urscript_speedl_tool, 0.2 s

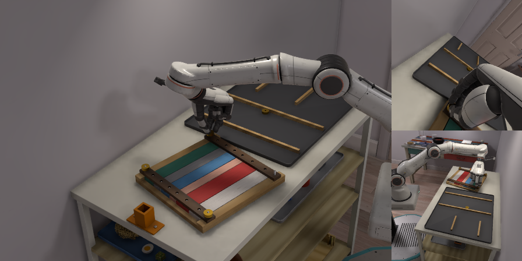R 1 1061 1608, 1 100 2, 64 -3 77, 2, tips 22 57 174, 33 78 177, 9 83 179, -14 60 81, -31 59 73. Base. Camera 1132, -2 55 83, 100 4 0

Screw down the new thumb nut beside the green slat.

speedl(in_tool([-0.004, 0.002, -0.020, 0.00, 0.00, 0.00]), a=5)
rq_move(255)
set_thumb([0.002, 0.016, -0.006])
set_index([-0.005, -0.010, -0.004])
set_middle([0.001, -0.009, -0.009])
set_ring([0.000, 0.000, 0.000])
set_little([0.000, 0.000, 0.000])
set_base([0.000, 0.000, 0.00])
